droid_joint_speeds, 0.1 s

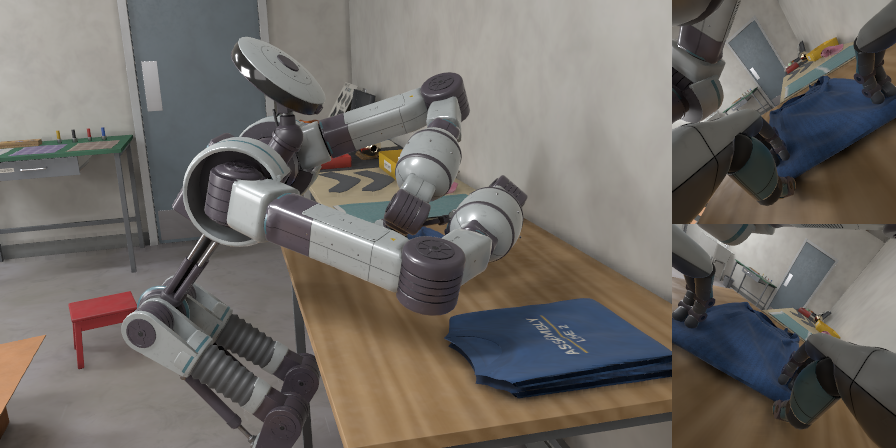R joints 112 29 -79 103 119 -61 -55, 592 134 29, -12 24 -96, -45 85 27, 28, tips 21 34 153, 30 82 154, 6 83 155. L joints 145 10 -115 123 -50 101 41, 407 36 28, -12 23 -97, 46 -85 -26, 28, tips 21 -34 153, 30 -82 154, 6 -82 154. Torso joints 271. Base. Camera 540 -1544 608, -16 95 -28, 99 15 -5

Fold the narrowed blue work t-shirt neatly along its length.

[0.00, 0.00, 0.00, 0.00, 0.00, 0.00, 0.00, 0.77, 0.000, 0.000, 0.000, 0.000, 0.000, 0.000, 0.000, -0.020, -0.010, 0.00, 0.00, 0.00, 0.00, 0.00, 0.00, 0.00, 0.76, 0.000, 0.000, 0.000, 0.000, 0.000, 0.000, 0.000, 0.000, 0.000, 0.000, 0.000, 0.000, 0.00]
